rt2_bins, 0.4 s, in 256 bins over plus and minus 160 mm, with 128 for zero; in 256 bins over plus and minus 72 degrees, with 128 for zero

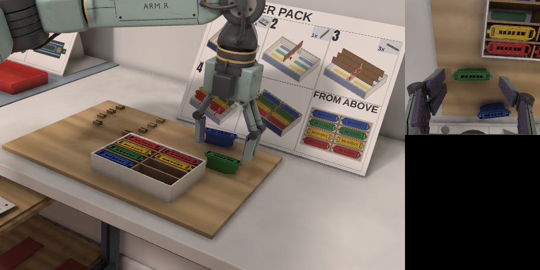R 713 -245 885, 0 0 -100, 4 100 0, 86. Camera 44 -477 1236, 83 34 -43, 42 -90 10

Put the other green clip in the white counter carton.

0 128 128 117 128 128 129 71
